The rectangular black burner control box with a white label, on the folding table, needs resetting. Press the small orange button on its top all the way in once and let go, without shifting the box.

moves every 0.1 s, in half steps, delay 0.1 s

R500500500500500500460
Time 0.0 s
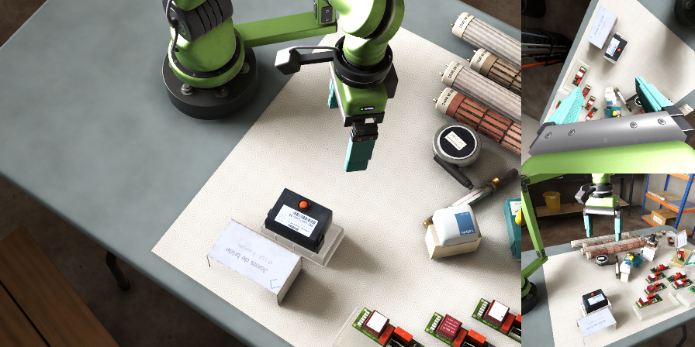C564 R514749388491599488484511598094e468700453

R498506503499494502460
R493516507498484503460
R487524513496474507500
R483532515495468508500
R482536517495466508460
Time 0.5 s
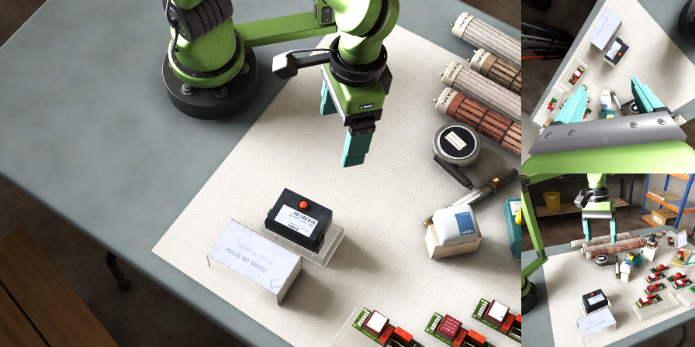C564 R512753390489598484469512594072e466699456

R482538517495466508460
R484538518495466508460
R484538518495466508463
R483538515494464510500
R483538515494464510500
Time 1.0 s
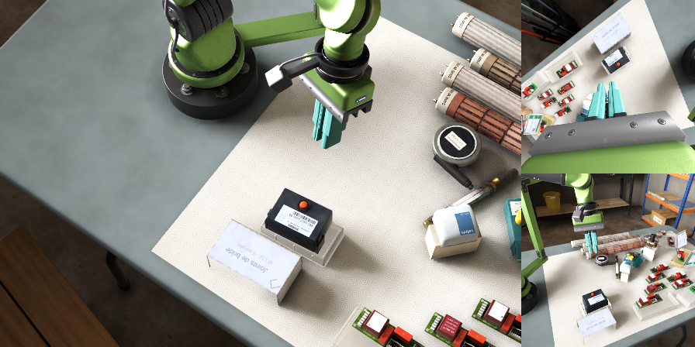C564 R507764395488596475439513578001e460698463

R483538515495466508500
R486538515495466508500
R487540513495466508500
R485540512495466508500
R486540510495466508500
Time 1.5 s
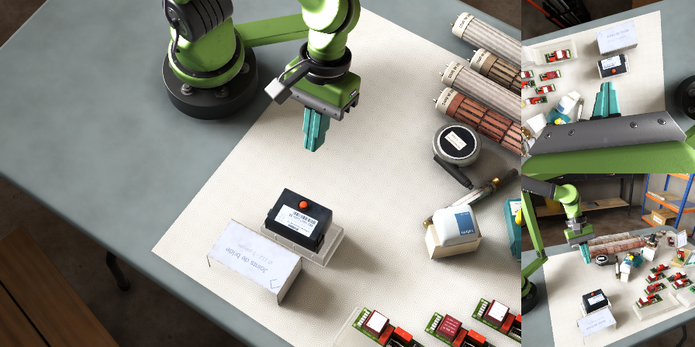C564 R503775399490593466416510553000e455698469

R489542510495466508500
R490542508495466508500
R490542505495466508500
R491544504495466508500
R493544500495466508500
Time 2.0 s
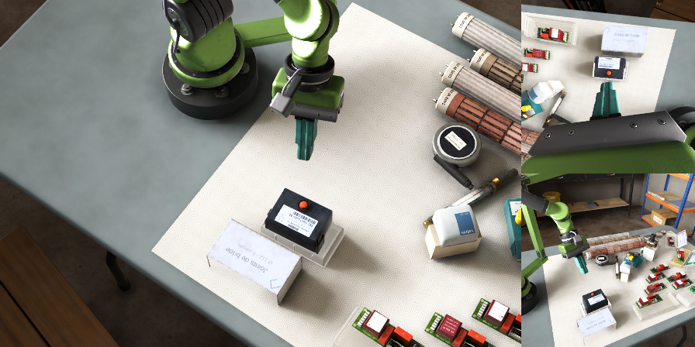C564 R500786401495591458403505522000e452699472

R497538498495470508500
R498530496497480505500
R499520497498488503500
R499510497
R500504500
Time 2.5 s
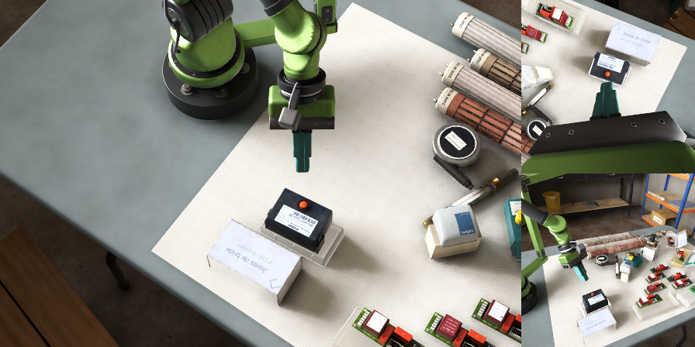C564 R499795400499589454400500501000e454699470

hold
hold
R500502496
R500510481
R499520464
R500532455
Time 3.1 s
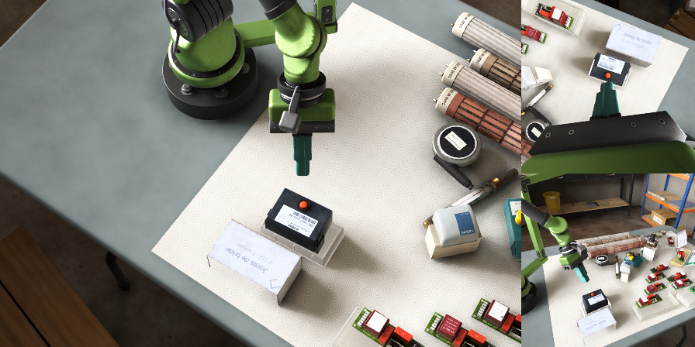C564 R499796398499589454400500502000e455698468

R500542455
R499542468
R498536485
R499528494
R501524498
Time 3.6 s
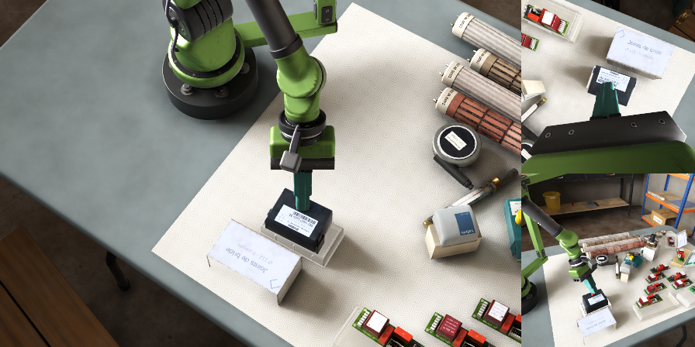C564 R499806389499589455400500502000e465699456

R502522501
R500520504
R500520504
hold
hold
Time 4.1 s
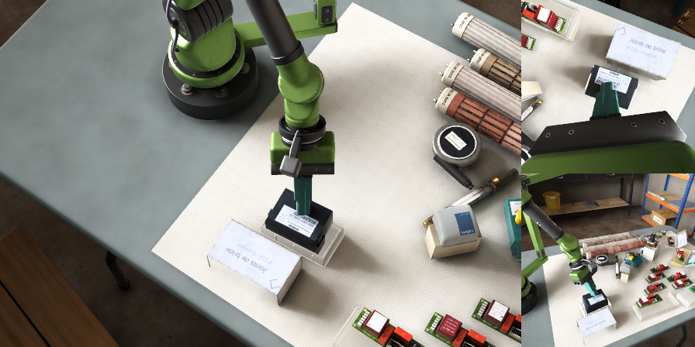C564 R499809389499588453400500502000e467699454

R499498502
R499474502503500499540
R500448504503500499540
R501430513500500500540
R501424522500500500540
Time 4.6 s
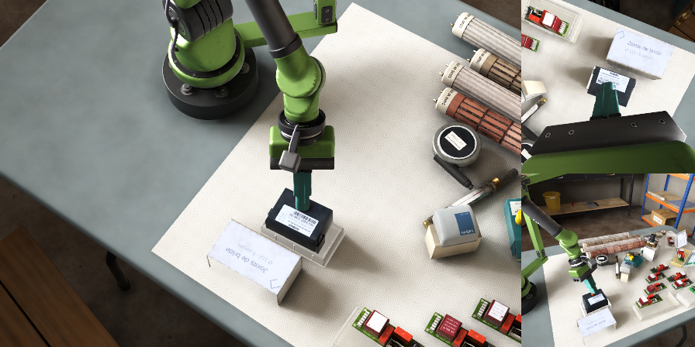C564 R499803389499589454400500502000e463699459

R501422529500500500540
R501432529500500500540
R501448522500500500540
R500472512502500501540
R500492504502500501540
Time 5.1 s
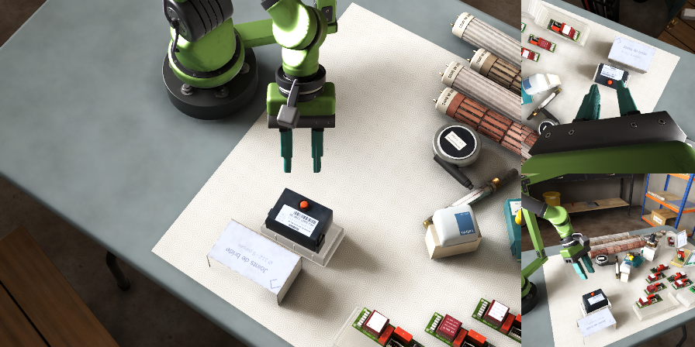C564 R499784396499589454400500502039e451699473

R500500500500500500540
hold
hold
hold
hold
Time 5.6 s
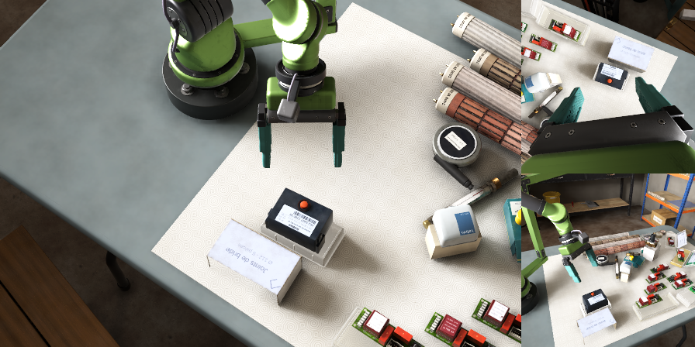C564 R499783396499589454400500502094e451699474

hold
hold
hold
hold
hold
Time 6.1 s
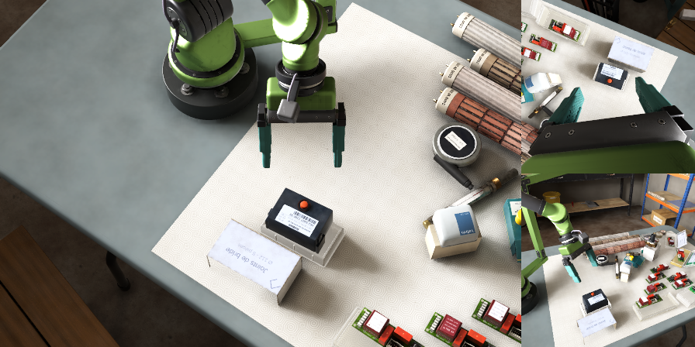C564 R499783396499589454400500502094e451699474

hold
hold
hold
hold
hold
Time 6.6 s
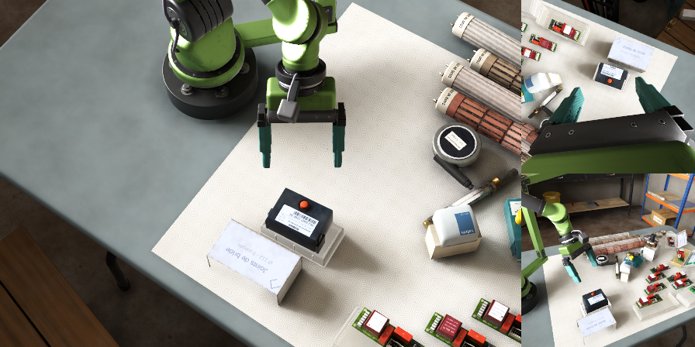C564 R499783396499589454400500502094e451699474

done
